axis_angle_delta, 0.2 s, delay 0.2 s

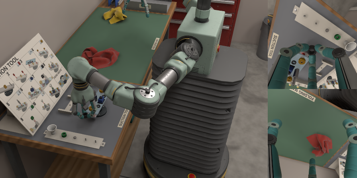R 409 -191 1059, 0 0 -100, 0 100 0, 142, tips 0 -82 147, 71 41 147, -71 41 147. L 370 541 911, 1 0 -100, 39 92 0, 17, tips 0 15 147, 15 -9 147, -15 -9 146. Base. Camera -156 1327 1784, 28 -73 -63, -93 -36 0

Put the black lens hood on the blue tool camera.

right position: 0.0 0.0 0.0
left position: -1.2 -10.7 2.0; rotation: -0.08 0.39 -0.92 1.6; gripper: 0.2; thumb: 0.0 -1.0 -0.4; index: -1.2 0.8 -0.6; middle: 1.1 0.6 -0.5
base: 0.0 0.0 0.0
